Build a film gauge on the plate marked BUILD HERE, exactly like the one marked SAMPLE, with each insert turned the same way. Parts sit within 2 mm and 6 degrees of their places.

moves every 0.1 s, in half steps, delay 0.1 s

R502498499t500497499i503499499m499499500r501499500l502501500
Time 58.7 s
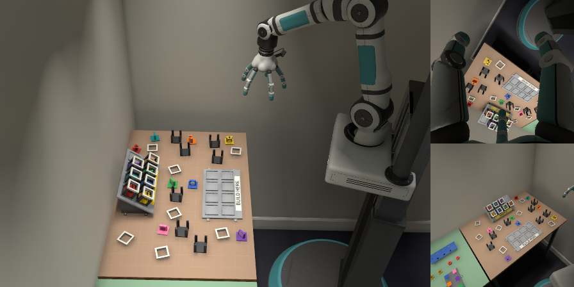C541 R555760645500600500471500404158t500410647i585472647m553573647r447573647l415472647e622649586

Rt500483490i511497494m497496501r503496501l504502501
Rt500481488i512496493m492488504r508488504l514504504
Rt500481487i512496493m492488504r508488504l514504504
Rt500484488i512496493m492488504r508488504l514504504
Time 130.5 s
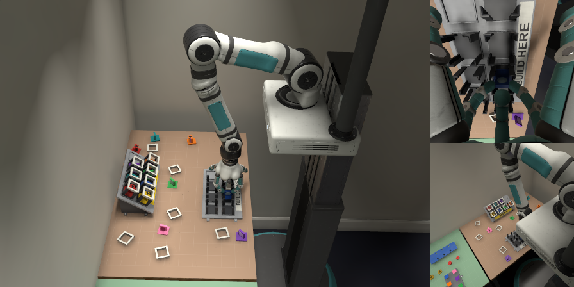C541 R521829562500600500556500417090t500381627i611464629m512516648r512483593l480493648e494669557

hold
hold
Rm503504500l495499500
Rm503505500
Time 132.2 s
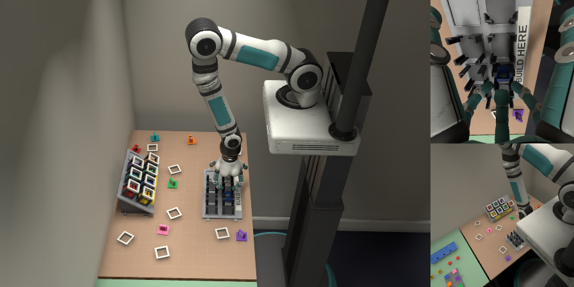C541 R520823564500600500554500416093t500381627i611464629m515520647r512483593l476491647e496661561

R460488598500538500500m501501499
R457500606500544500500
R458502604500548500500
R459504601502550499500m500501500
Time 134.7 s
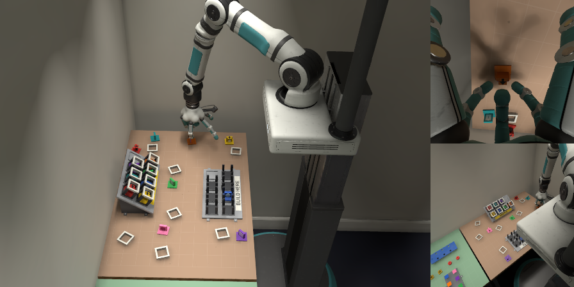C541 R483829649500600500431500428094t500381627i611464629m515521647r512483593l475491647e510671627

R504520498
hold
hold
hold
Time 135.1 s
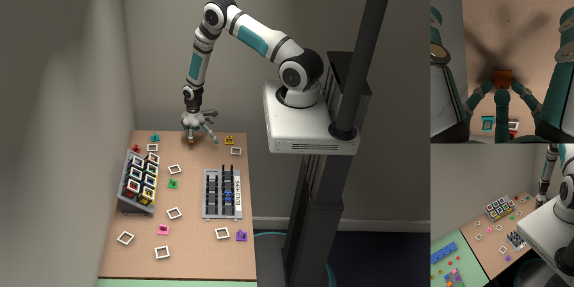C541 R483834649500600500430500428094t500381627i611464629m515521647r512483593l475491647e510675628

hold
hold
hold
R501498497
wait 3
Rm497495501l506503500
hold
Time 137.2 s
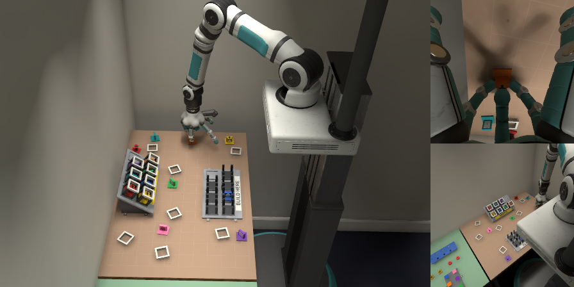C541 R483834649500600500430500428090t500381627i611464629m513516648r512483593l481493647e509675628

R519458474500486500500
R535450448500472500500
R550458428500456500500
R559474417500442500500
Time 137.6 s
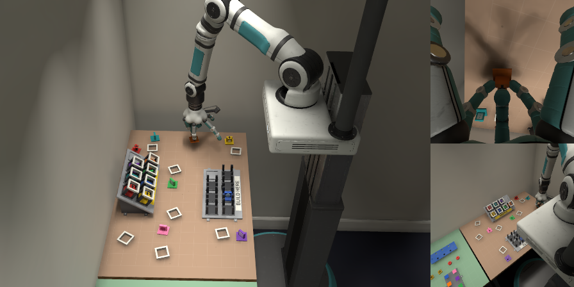C541 R487826643500600501438500421090t500381627i611464629m513516648r512483593l481493647e511665625

R560482417499436498500
R557484418499434498500
R558484420500432500500
R558484420498430501500
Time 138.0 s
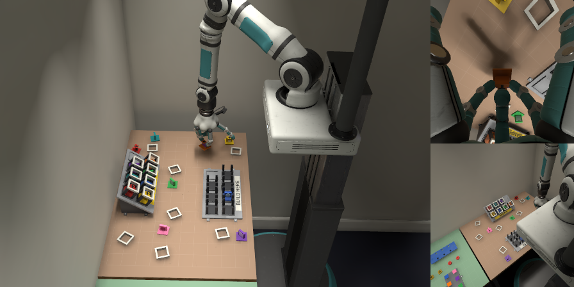C541 R499821625500600500481500402090t500381627i611464629m513516648r512483593l481493647e511657618

R559484419500432500500
R559486417500434500500
R556486421500442500500
R553488429500452500500
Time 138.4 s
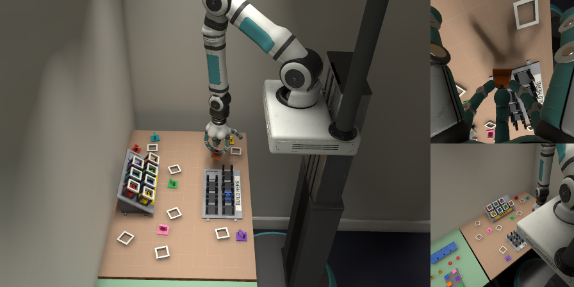C541 R511818610500600500527500404090t500381627i611464629m513516648r512483593l481493647e508653610

R541498446499466498500
R528508465499480498500
R517508483498490501500
hold
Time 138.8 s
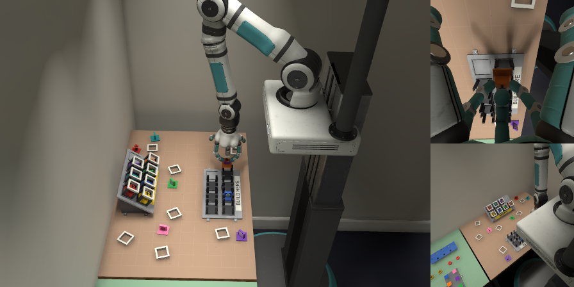C541 R521817595500600500558500418090t500381627i611464629m513516648r512483593l481493647e504655601

R503500501
hold
hold
hold
hold
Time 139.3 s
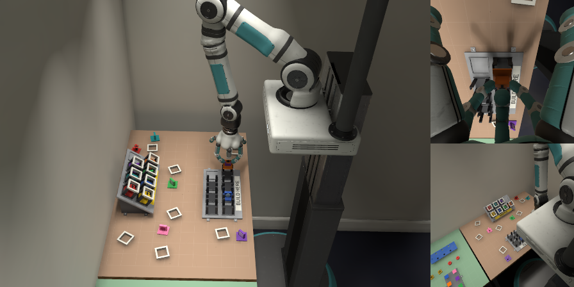C541 R521818594500600500559500419090t500381627i611464629m513516648r512483593l481493647e503655602

R503500501
hold
hold
hold
R502506499
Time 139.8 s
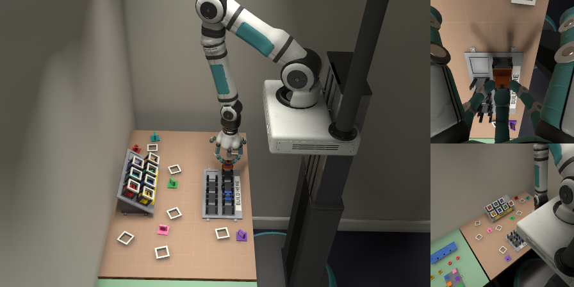C541 R521818594500600500559500419090t500381627i611464629m513516648r512483593l481493647e503656602

R503514496
R504516498
R502518499
R503526501
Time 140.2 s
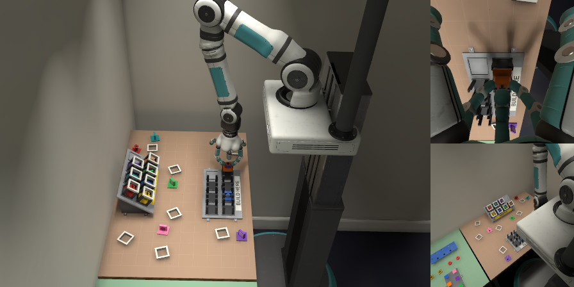C541 R522821594500600500559500419090t500381627i611464629m513516648r512483593l481493647e502659602

R503534501
R503534501
R502528499
R502520499
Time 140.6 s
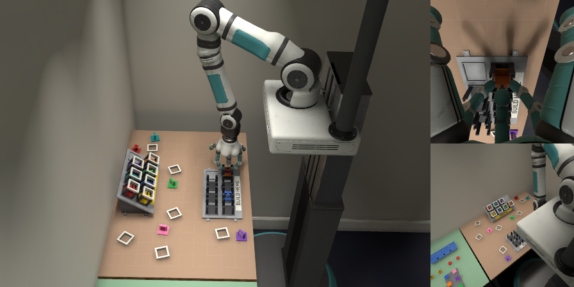C541 R521829594500600500559500419090t500381627i611464629m513516648r512483593l481493647e499666603

R503512501
hold
hold
R502500499
hold
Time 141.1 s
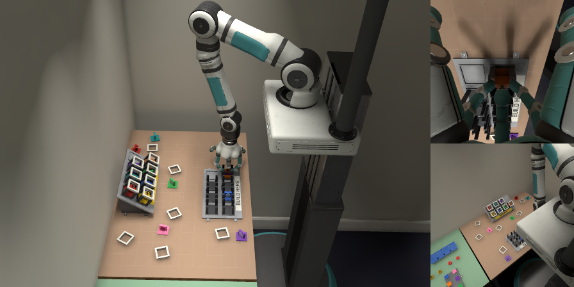C541 R522831594500600500559500419090t500381627i611464629m513515648r512483593l481493647e497670604

Rm503504500l495498500
Rm503505500
Rl494499500
Rm503505500l494499500
Rm501502500l498500500
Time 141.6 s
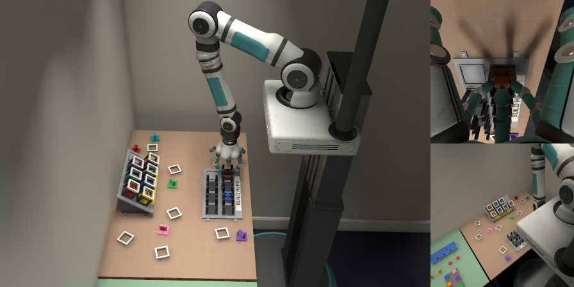C541 R522831594500600500559500419093t500381627i611464629m515519647r512483593l477491647e497670603

hold
hold
Rm499500499
hold
Rl500501499
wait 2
R503478501
R499454503
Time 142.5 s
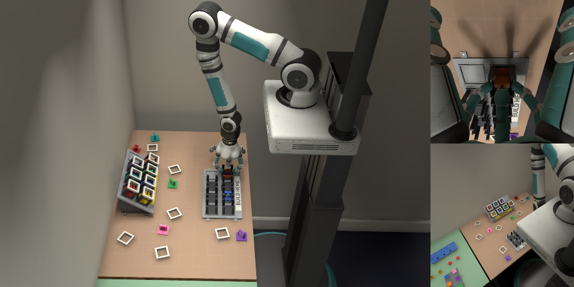C541 R522831594500600500559500419094t500381627i611464629m515521646r512483593l475492646e497670603

R484434514500504500500
R466426527500512500500
R437452549500526500500
R412486567499538498500
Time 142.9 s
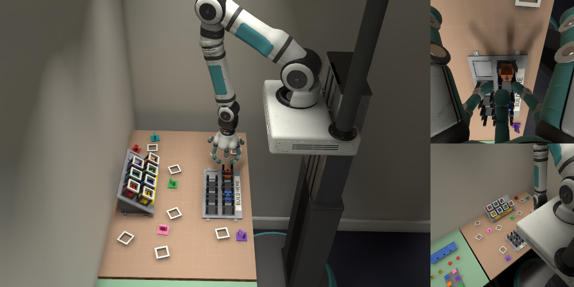C541 R518818597499600500555500417094t500381627i611464629m515521646r512483593l475492646e504655603

R400504575499546498500
R400506575500550500500
R403506572500552500500
R405506571501554502500
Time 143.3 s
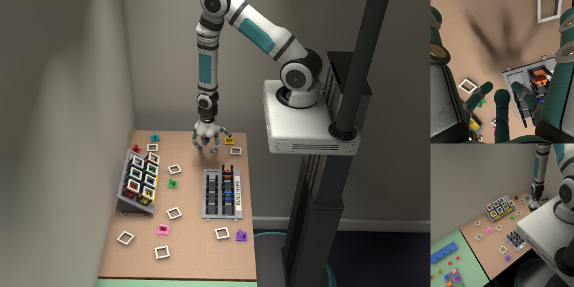C541 R497817612500600500524500403094t500381627i611464629m515521646r512483593l475492646e507653607

R408506572501554502500
R408506572500554500500
R405506571500554500500
R403506572503554501500
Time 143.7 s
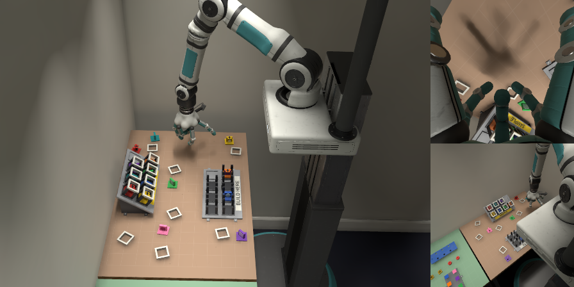C541 R475819628500600499483499402094t500381627i611464629m515521646r512483593l475492646e506660612

R403504572503552501500
R405504571501548502500
R410508568501540502500
R420514561501530502500
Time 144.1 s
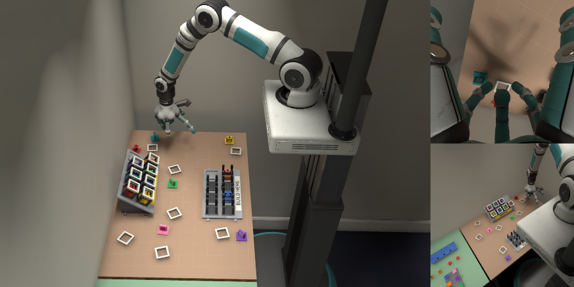C541 R453820644501600500446500416094t500381627i611464629m515521646r512483593l475492646e502673616

R450526539501518502500
R479534516501508502500
R495522503
hold
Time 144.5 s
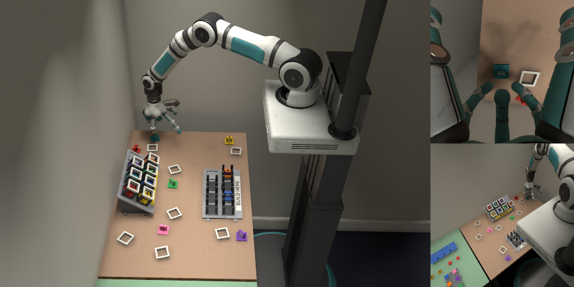C541 R441826653501600500433500426094t500381627i611464629m515521646r512483593l475492646e500688619

hold
hold
hold
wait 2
R502496499
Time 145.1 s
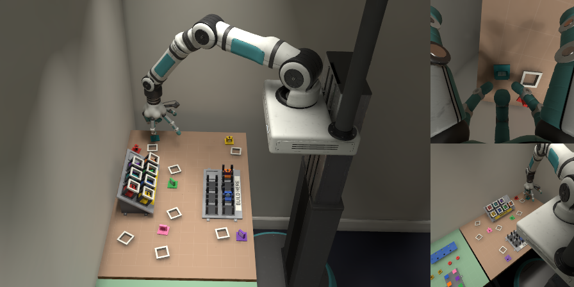C541 R441827653500600500433500425094t500381627i611464629m515521646r512483593l475492646e500688619

hold
hold
hold
R502514499
R501528497
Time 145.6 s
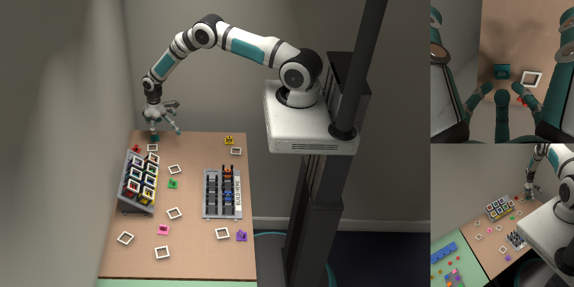C541 R441827653500600500433500425094t500381627i611464629m515521646r512483593l475492646e500688619

R501530497
R502524499
R503514501
hold
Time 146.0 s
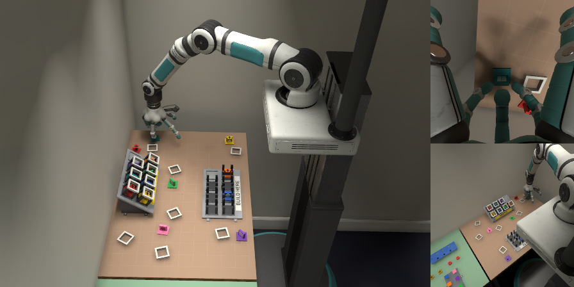C541 R441833653500600500433500425094t500381627i611464629m515521646r512483593l475492646e500694619

hold
hold
Rm497495500l506502500
hold
Rm497495500
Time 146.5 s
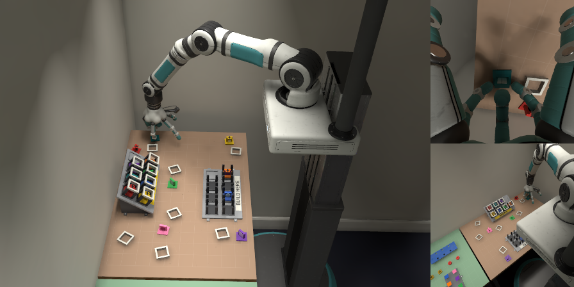C541 R441834653500600500433500425094t500381627i611464629m515521646r512483593l476492646e500695619

Rm497496500l504501500
Rm496495499l506502500
R503498496500498500500m495496500
Rm494495499
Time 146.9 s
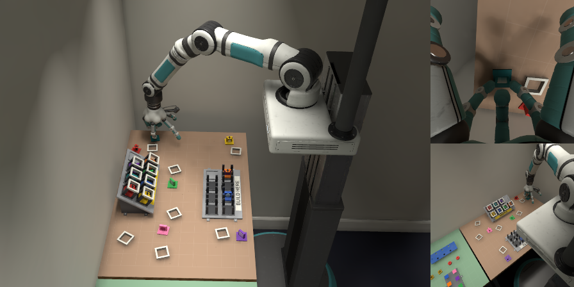C541 R441834653500600500434500425091t500381627i611464629m513517648r512483593l480493648e500695619

R502500499500500500500m493494497l508504497
Rm491493495l510505495
Rm492495495l511506494
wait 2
R504488498
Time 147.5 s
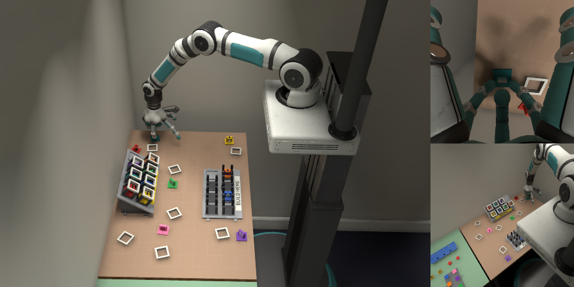C541 R441834653500600500434500425091t500381627i611464629m513516648r512483593l481493648e500695619

R506474495500502500500
R519458474500510500500
R536452446500520500500
R553462420500532500500
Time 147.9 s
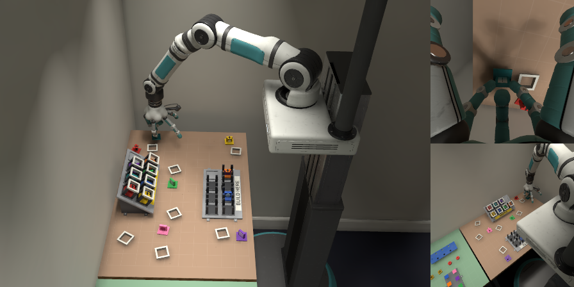C541 R444828649500600500430500429091t500381627i611464629m512517648r512483593l481493648e500688618

R566476405500544500500
R569484402500552500500
R567488403500554500500
R567490403499556498500
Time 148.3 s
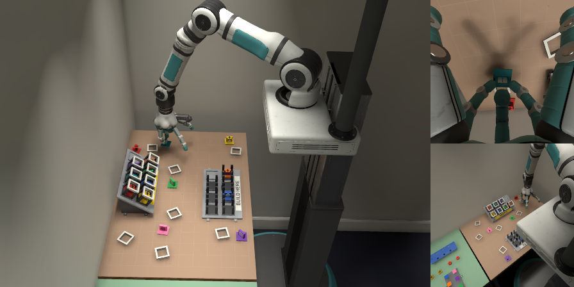C541 R457823629499600501410500457091t500381627i611464629m512517648r512483593l481493648e500670610

R566488405499558498500
R565488408498560501500
R565490408498562501500
R565490408499560498500
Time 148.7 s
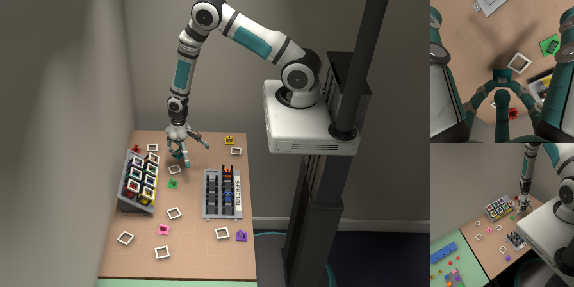C541 R472820608499600501400499501091t500381627i611464629m512517648r512483593l481493648e500661600

R565488408499560498500
R564488406498560501500
R564488406498558501500
R568490404499556498500
